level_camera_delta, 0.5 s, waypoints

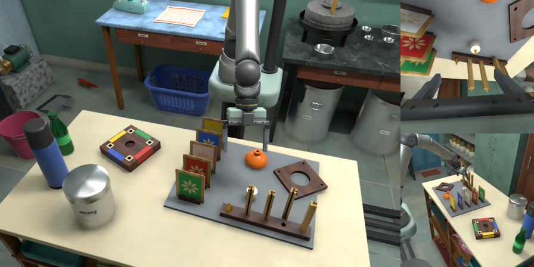R 142 686 688, 1 87 -50, 100 0 1, 110. Camera 884, 1 67 74, 100 -1 0

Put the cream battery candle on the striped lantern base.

R513541487500500500457
